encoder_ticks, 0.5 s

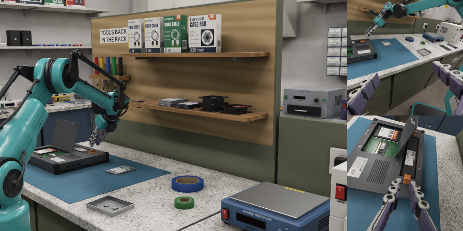R joints 17 51 111 39 71 111, 809 -251 100, 48 48 -74, 71 -70 0, 19. L joints 25 15 139 70 104 107, 442 110 200, 15 -93 -33, -89 -27 36, 116. Torso joints 93. Camera -830 -598 471, 99 1 -16, 1 -100 -1
2237,2634,3310,2492,2859,3312,19,2331,2215,3624,2848,3237,3267,116,93

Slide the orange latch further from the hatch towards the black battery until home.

2285,2456,3296,2503,2891,3278,100,2330,2216,3624,2848,3236,3267,116,93
